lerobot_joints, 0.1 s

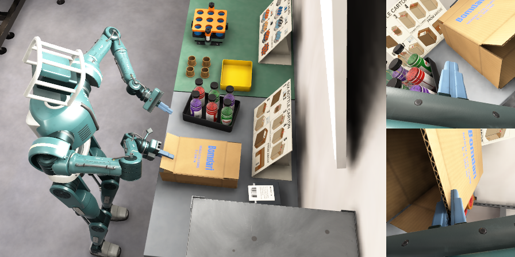R joints 91 3 -126 111 21 -93 40, 468 1 1000, 89 -3 -45, 45 -1 89, 3. L joints 41 80 -72 139 -8 -40 39, 437 222 1060, 86 -31 -40, -51 -58 -64, 0. Torso joints 498. Base. Camera 723 -1049 2703, -8 58 -81, 99 11 -2
{"right_j1.pos": 90.7, "right_j2.pos": 2.7, "right_j3.pos": -126.5, "right_j4.pos": 111.5, "right_j5.pos": 21.4, "right_j6.pos": -93.5, "right_j7.pos": 40.5, "right_grip.pos": 3, "left_j1.pos": 41.2, "left_j2.pos": 80.1, "left_j3.pos": -72.3, "left_j4.pos": 139.0, "left_j5.pos": -7.9, "left_j6.pos": -40.3, "left_j7.pos": 38.8, "left_grip.pos": 0, "t1.pos": 498.2, "forward.pos": 0.0, "left.pos": 0.0, "turn_left.pos": 0.0}

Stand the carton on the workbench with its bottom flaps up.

{"right_j1.pos": 90.8, "right_j2.pos": 2.7, "right_j3.pos": -126.4, "right_j4.pos": 111.5, "right_j5.pos": 21.5, "right_j6.pos": -93.5, "right_j7.pos": 40.4, "right_grip.pos": 0, "left_j1.pos": 41.2, "left_j2.pos": 80.1, "left_j3.pos": -72.3, "left_j4.pos": 139.0, "left_j5.pos": -7.9, "left_j6.pos": -40.3, "left_j7.pos": 38.8, "left_grip.pos": 0, "t1.pos": 498.2, "forward.pos": 0.1, "left.pos": 0.1, "turn_left.pos": 0.0}
